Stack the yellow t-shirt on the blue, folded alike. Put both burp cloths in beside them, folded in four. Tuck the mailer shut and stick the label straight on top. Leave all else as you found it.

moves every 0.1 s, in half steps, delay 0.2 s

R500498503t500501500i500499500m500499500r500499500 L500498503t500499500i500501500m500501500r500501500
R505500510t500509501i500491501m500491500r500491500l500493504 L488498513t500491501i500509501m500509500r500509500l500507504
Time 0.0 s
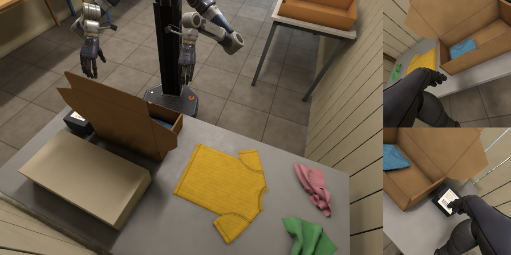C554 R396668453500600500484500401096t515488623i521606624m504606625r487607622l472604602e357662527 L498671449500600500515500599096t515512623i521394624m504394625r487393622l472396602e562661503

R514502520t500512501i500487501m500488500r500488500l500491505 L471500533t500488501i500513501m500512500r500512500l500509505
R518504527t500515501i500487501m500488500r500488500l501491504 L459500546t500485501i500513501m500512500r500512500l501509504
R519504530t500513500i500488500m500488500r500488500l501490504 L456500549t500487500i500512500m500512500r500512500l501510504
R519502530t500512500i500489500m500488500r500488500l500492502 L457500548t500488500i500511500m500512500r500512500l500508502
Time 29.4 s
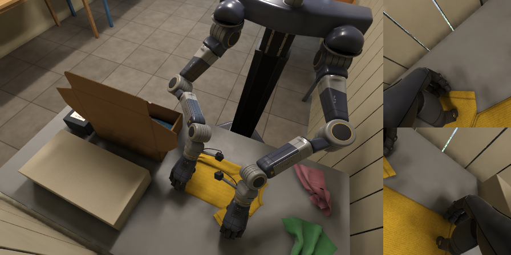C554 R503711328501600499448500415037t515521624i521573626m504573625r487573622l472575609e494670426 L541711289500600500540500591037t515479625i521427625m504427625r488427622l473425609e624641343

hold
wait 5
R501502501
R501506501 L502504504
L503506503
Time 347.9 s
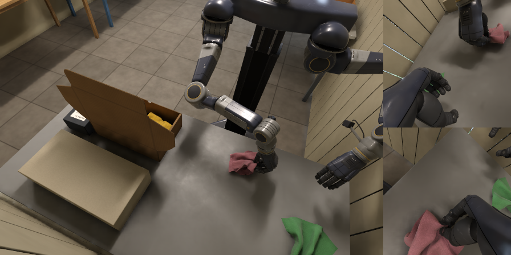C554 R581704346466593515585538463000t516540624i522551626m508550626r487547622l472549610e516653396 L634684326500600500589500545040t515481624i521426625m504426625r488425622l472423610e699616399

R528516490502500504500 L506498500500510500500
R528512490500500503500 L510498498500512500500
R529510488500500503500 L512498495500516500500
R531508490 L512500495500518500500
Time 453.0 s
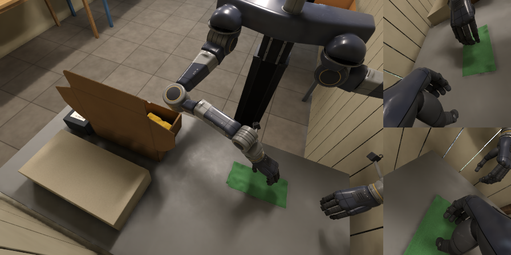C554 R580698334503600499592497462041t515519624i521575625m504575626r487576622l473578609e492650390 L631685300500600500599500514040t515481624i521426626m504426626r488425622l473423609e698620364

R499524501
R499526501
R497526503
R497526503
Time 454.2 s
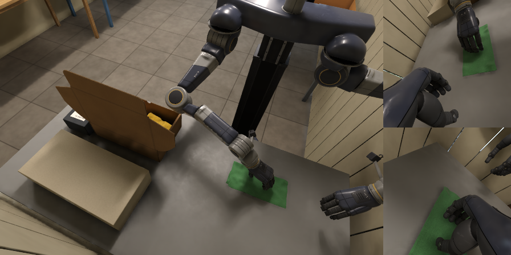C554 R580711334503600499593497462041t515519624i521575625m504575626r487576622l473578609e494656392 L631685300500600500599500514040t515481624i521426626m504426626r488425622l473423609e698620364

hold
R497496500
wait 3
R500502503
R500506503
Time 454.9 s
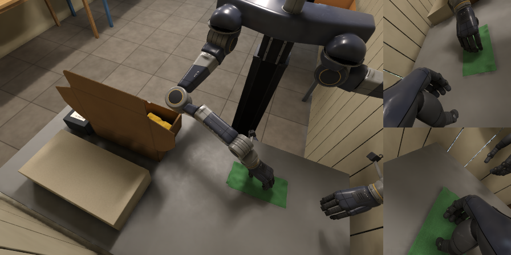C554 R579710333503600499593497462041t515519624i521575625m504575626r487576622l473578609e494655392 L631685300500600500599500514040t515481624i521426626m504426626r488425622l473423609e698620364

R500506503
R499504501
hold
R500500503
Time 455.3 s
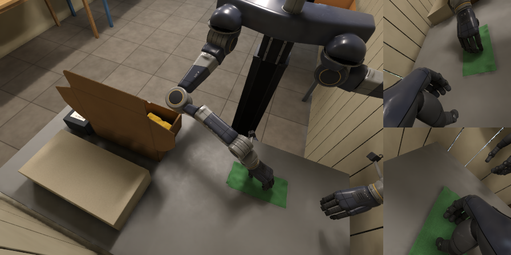C554 R579712333503600499593497462041t515519624i521575625m504575626r487576622l473578609e495656392 L631685300500600500599500514040t515481624i521426626m504426626r488425622l473423609e698620364

R500502503
hold
R499504501
Rt500500501
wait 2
Rt500506500i500495500m500494500r500495500l500496500
hold
R499504504i500495500m500494500r500495500l500496500
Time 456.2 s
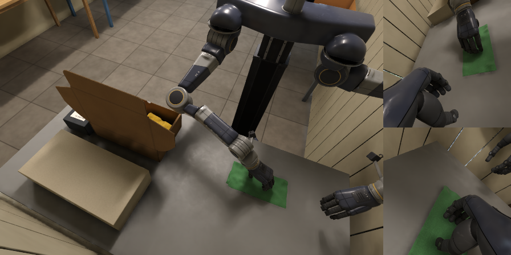C554 R579712333502600499593498462040t515519625i521574625m504574626r487575622l473577609e495656392 L631685300500600500599500514040t515481624i521426626m504426626r488425622l473423609e698620364

Rt500506500i500495500m500494500r500495500l500496500
Ri500495500m500494500r500495500l500496500
Rt500506500i500494500m500494500r500495500l500496500
Rt500506500i500494500m500494500r500495500l500495500
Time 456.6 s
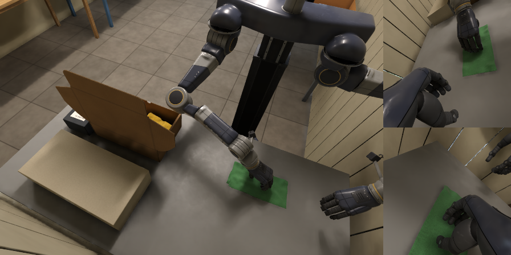C554 R579712333502600499593498462027t515525625i521567626m504565626r487568622l472571609e495656392 L631685300500600500599500514040t515481624i521426626m504426626r488425622l473423609e698620364

Rt500506500i500494500m500494500r500495500l500495500
Rt500506500i500494500m500494500r500495500l500494500
Rt500507500i500494500m500494500r500495500l500494500
Rt500507499i500494499m500494499r500495500l500494500
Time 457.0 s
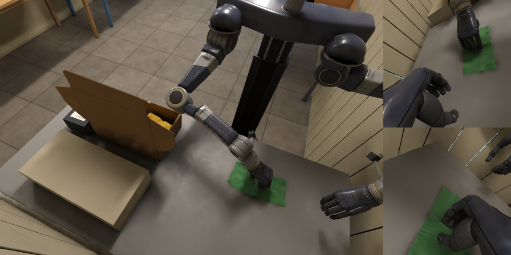C554 R579712333502600499593498462015t515529625i521560626m504559626r487562622l472566610e495656392 L631685300500600500599500514040t515481624i521426626m504426626r488425622l473423609e698620364

Rt500507499i500494499m500494499r500494500l500494500
Rt500506500i500495500m500494500r500494500l500494500
R499504501t500506500i500496500m500495500r500494500l500494500
Rt500501499i500494499m500495499r500494500l500494500
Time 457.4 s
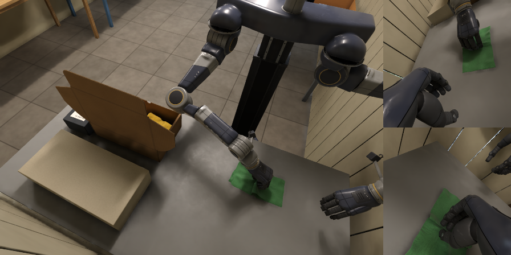C554 R579712333502600499593497462002t515535625i521554626m504552626r487554622l472557610e495656392 L631685300500600500599500514040t515481624i521426626m504426626r488425622l473423609e698620364

Rt501511497r500495500l501494500
Rt502525491i499488495m501493496
Rt504537483i498482491m501490494
Rt504540480i498480490m502488494
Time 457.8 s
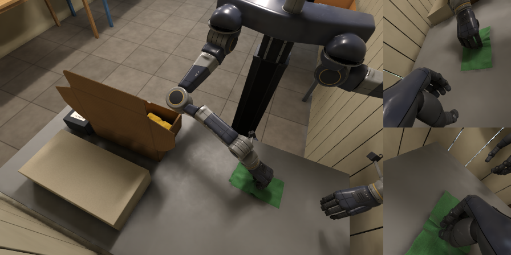C554 R580712333503600499593497462000t516537625i521551626m503550626r487548622l472550610e495656392 L631685300500600500599500514040t515481624i521426626m504426626r488425622l473423609e698620364

Rt504537480m502490495
Rt504536480i497478489
R497506503t504536480i498477489
Rm502491495
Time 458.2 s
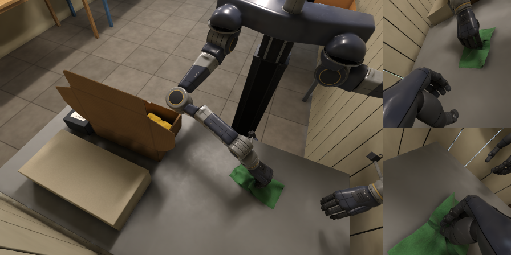C554 R580712333503600499593497462000t516541624i521553626m503546624r487547622l473549610e495656392 L631685300500600500599500514040t515481624i521426626m504426626r488425622l473423609e698620364

hold
hold
R499506504
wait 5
R499504504
hold
R499506504
hold
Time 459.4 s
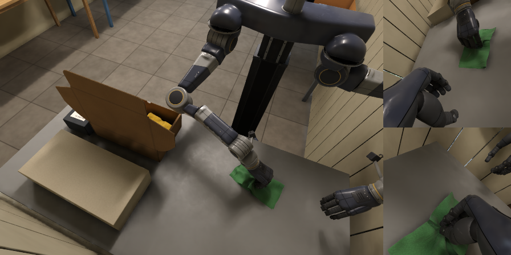C554 R580712333503600499593497462000t516541624i521553626m504546625r487547622l473549610e495656392 L631685300500600500599500514040t515481624i521426626m504426626r488425622l473423609e698620364

hold
R499490504
R499482504501500501500
R500476503
R500472506500500503500
R499470504
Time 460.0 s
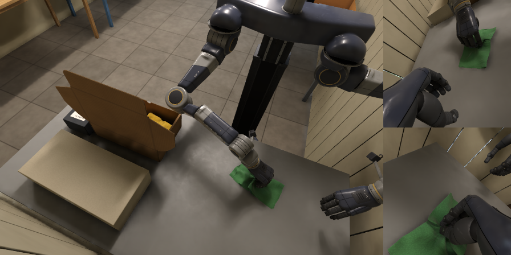C554 R579709333502600500593498462000t516542624i521553626m504547625r487547622l473549610e494655391 L631685300500600500599500514040t515481624i521426626m504426626r488425622l473423609e698620364

R500470503
R500472503
R500472503501500501500
R500472503e497478489
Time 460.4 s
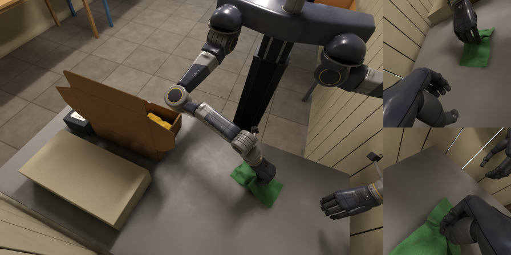C554 R580703334501600500593499462000t516542624i521553626m504547625r487547622l473549610e494652390 L631685300500600500599500514040t515481624i521426626m504426626r488425622l473423609e698620364

R499474504
R499484504
R500494503
hold
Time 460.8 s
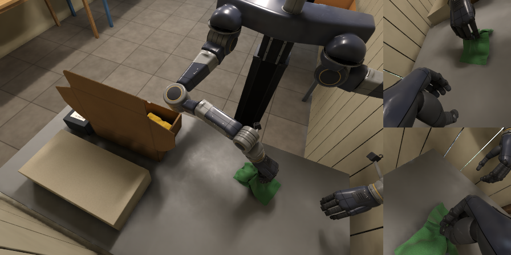C554 R580697334500600500593500462000t516542624i521553626m504547625r487547622l473549610e493648389 L631685300500600500599500514040t515481624i521426626m504426626r488425622l473423609e698620364

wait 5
R499500504
hold
hold
hold
hold
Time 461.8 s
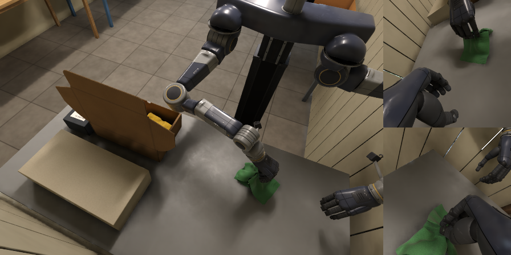C554 R580697334500600500593500462000t516542624i521553626m504547625r487547622l473549610e493649389 L631685300500600500599500514040t515481624i521426626m504426626r488425622l473423609e698620364

R499480501
R499460501
R499452501
R500454503499498501500
R499454501
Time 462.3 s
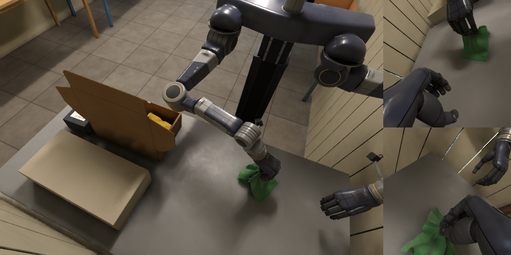C554 R579691334500600500592500462000t516542624i521553626m504547625r487547622l473549610e492646388 L631685300500600500599500514040t515481624i521426626m504426626r488425622l473423609e698620364

R499454501e498472490
R499454501
R500458503
R500474503
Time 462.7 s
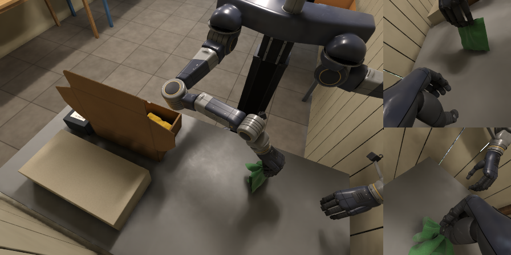C554 R579679334500600500593500463000t516542624i521553626m504547625r487547622l473549610e492640386 L631685300500600500599500514040t515481624i521426626m504426626r488425622l473423609e698620364

hold
hold
hold
hold
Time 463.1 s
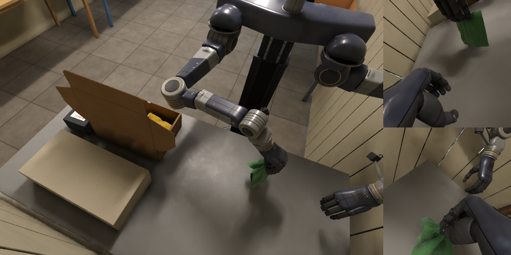C554 R580677334500600500593500463000t516542624i521553626m504547625r487547622l473549610e492639385 L631685300500600500599500514040t515481624i521426626m504426626r488425622l473423609e698620364

hold
hold
hold
hold
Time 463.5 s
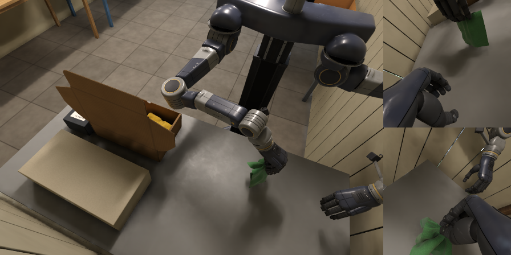C554 R580677334500600500593500463000t516542624i521553626m504547625r487547622l473549610e492639385 L631685300500600500599500514040t515481624i521426626m504426626r488425622l473423609e698620364

hold
hold
hold
hold
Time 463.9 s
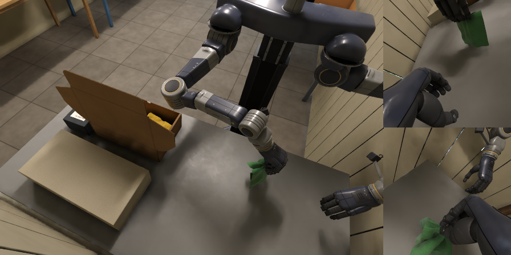C554 R580677334500600500593500463000t516542624i521553626m504547625r487547622l473549610e492639385 L631685300500600500599500514040t515481624i521426626m504426626r488425622l473423609e698620364

hold
hold
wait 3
R486502509500502503500
R473504516502502504500
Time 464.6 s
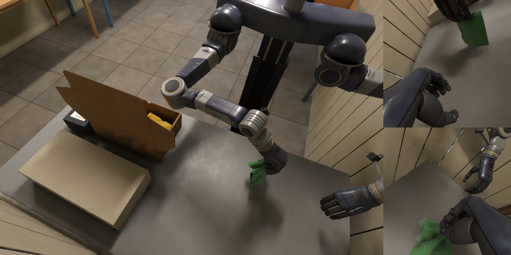C554 R579677334499600500593501463000t516542624i521553626m504547625r487547622l473549610e492639385 L631685300500600500599500514040t515481624i521426626m504426626r488425622l473423609e698620364

R467506516502502504500
R467506516502502504500
R468506517503502505500e481496515
R468506517503502505500e482492514
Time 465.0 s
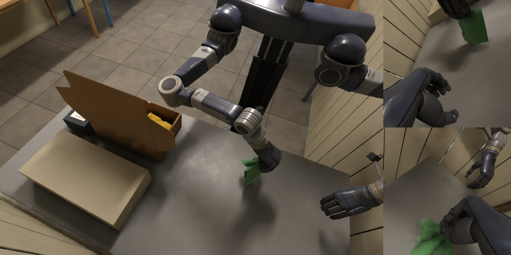C554 R572679337496600501592504461000t516542624i521553626m504547625r487547622l473549610e488639388 L631685300500600500599500514040t515481624i521426626m504426626r488425622l473423609e698620364

R468506514503502505500 L500498503
R471508514503502505500
R484516509502500507500
R497524503503500508500
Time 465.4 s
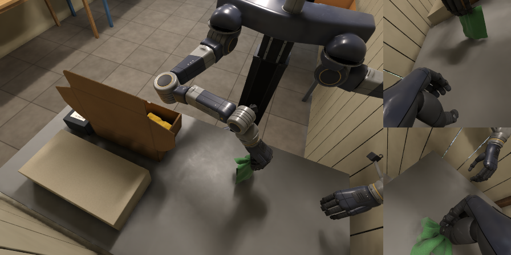C554 R566681340491600504591509460000t516542624i521553626m504547625r487547622l473549610e484638392 L631685300500600500599500514040t515481624i521426626m504426626r488425622l473423609e698620364

R504528501505500510500
R507528501505500512500
R515528495503500511500
R524530492505500510500
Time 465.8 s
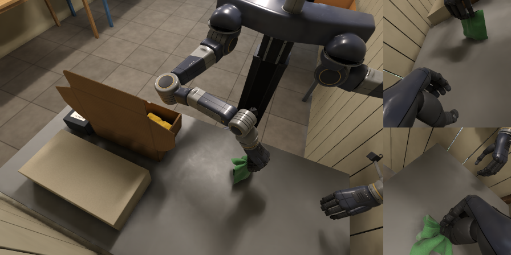C554 R567687339483598507590518460000t516542624i521553626m504547625r487547622l473549610e487638389 L631685300500600500599500514040t515481624i521426626m504426626r488425622l473423609e698620364

R528530490505500510500e538494467
R529530488503500511500
R529530488503500511500
R528530490503500511500
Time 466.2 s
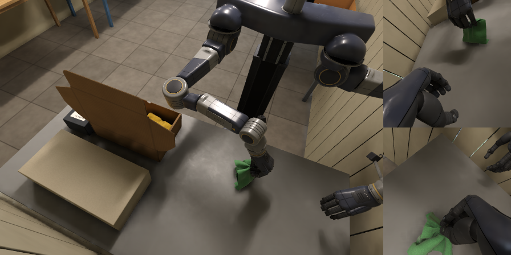C554 R573694337475596511588527461000t516542624i521553626m504547625r487547622l473549610e495637382 L631685300500600500599500514040t515481624i521426626m504426626r488425622l473423609e698620364

R526526491503500508500
R526520491502500507500
R526518491502500507500
R528518490502500504500
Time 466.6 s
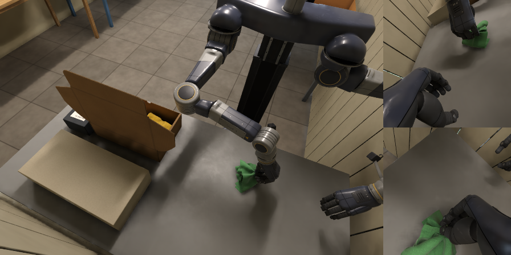C554 R578700334469594514586533462000t516542624i521553626m504547625r487547622l473549610e505638377 L631685300500600500599500514040t515481624i521426626m504426626r488425622l473423609e698620364

R526518489502500504500
R526518489502500507500
R526518491502500507500e546496485
R526518491502500504500e545498486
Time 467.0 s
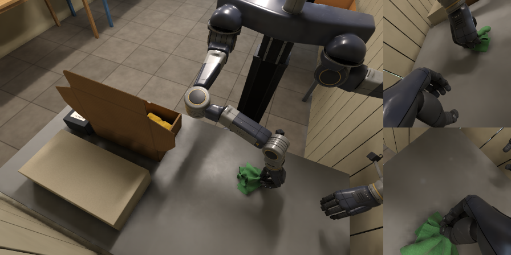C554 R584704332465592516584538463000t516542624i521554626m504547625r487547622l473549610e514639373 L631685300500600500599500514040t515481624i521426626m504426626r488425622l473423609e698620364

R528514490500500503500e542500489
R528512490500500503500
R528508490
R525508490
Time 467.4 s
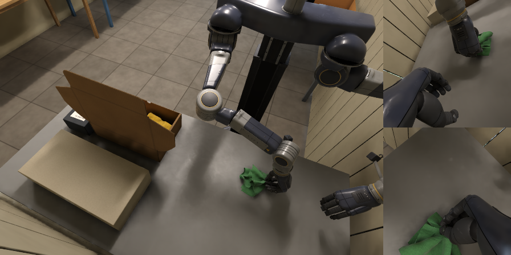C554 R591708329462591517583542463000t516542624i521554626m504547625r487547622l473549610e523639371 L631685300500600500599500514040t515481624i521426626m504426626r488425622l473423609e698620364

R515504495500500500500
hold
hold
hold
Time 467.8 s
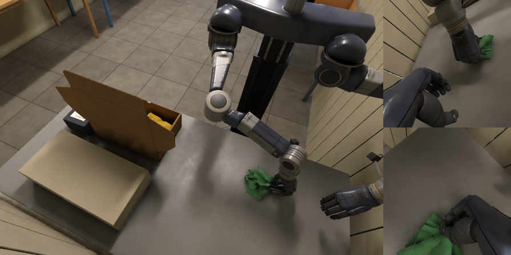C554 R594709327462591517583542463000t516542624i521554626m504547625r487547622l473549610e528639370 L631685300500600500599500514040t515481624i521426626m504426626r488425622l473423609e698620364

hold
hold
R501500501495500493500t503531484i498479491m501493496r500501500l499502500
R504498498492498485500t501514493i499493497m501504499r500508500l498509500
R505498497493498483500t499493499i500509500m500514501r500515500l499516500
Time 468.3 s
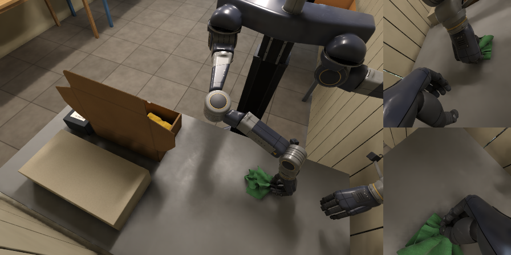C554 R594709327462591517583541463000t516542624i521554626m504547625r487547622l473549610e527639371 L631685300500600500599500514040t515481624i521426626m504426626r488425622l473423609e698620364

R507500498494500486500t499485500i500508498m500519501r500516500l500516500
R508498497494500489500t498482502i500512499m501517501
R508498497495500490500t499489501i500508499m501508500r500506500l501505499
R507500498495500490500t500497500i500504500m500502500
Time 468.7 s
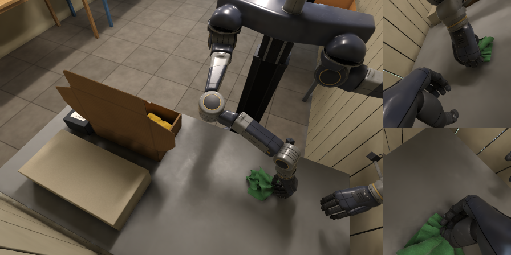C554 R596709326473595512587530462013t515533624i521560625m503562625r487563622l472566610e523642372 L631685300500600500599500514040t515481624i521426626m504426626r488425622l473423609e698620364

R507500498495500490500
R507498498497500489500
R507498498495500488500e492504503
R508498497495500490500
